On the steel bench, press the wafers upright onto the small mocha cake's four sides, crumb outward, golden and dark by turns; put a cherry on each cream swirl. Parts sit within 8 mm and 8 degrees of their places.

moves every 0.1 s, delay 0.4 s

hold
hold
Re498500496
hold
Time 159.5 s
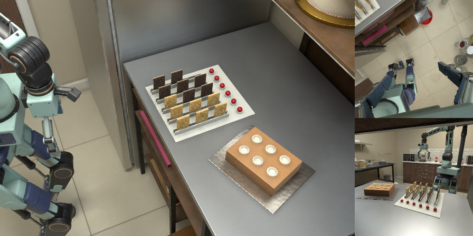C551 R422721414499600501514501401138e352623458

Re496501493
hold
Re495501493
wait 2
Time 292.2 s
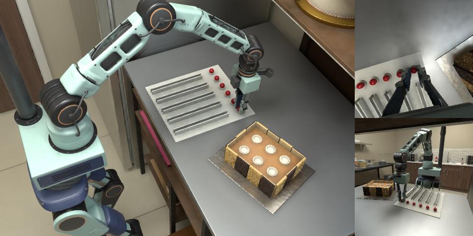C551 R564782492499600501537501407020e491666475

R520470463499507501500e506499486
R523471455499508501500
R524476450499510500500
R523483446499511499500
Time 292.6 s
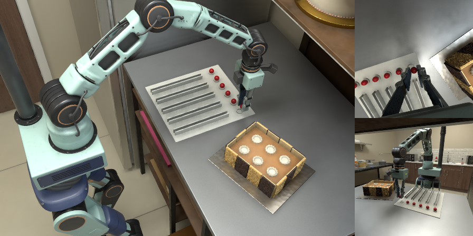C551 R566773488499600500535500406020e490663472

R523489443500511499500
R522496443500510500500
R521501444500510499500
R518504447501510499500
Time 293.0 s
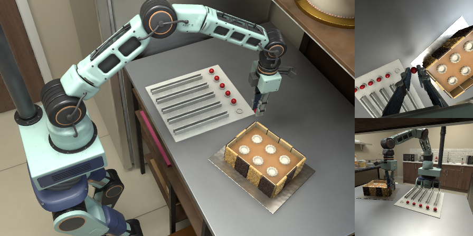C551 R576761469499600499523499403020e493663465

R516505451501509499500
R514507459500508499500
R510507470500506499500
R505503484
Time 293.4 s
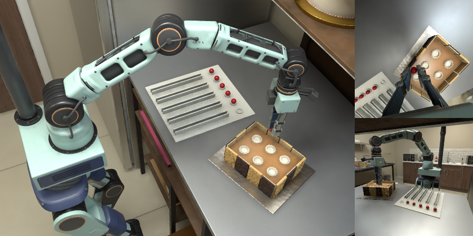C551 R585758445499600499507499400020e500668453

hold
hold
hold
hold
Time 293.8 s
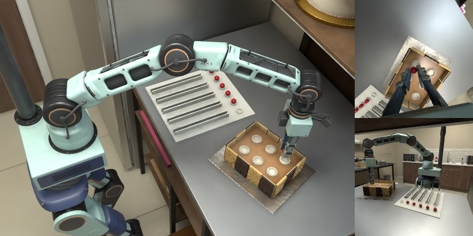C551 R591761427500600500495500400020e506675442

R501508500501500501500
R502514501
R501514501
R500507501
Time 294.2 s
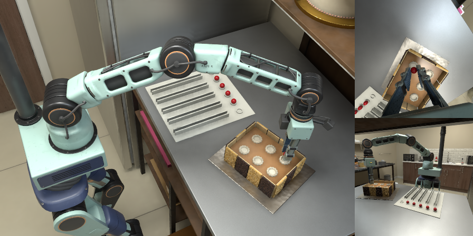C551 R592761426500600500494500400020e506675441

R500503501
R500502500
hold
hold
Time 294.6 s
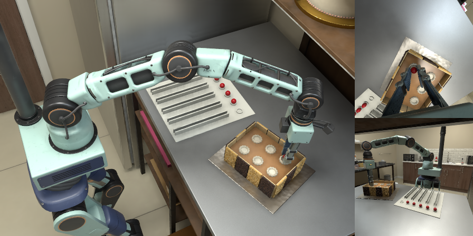C551 R592765426499600501494501400020e507678441

R500500500500500500510
hold
hold
hold
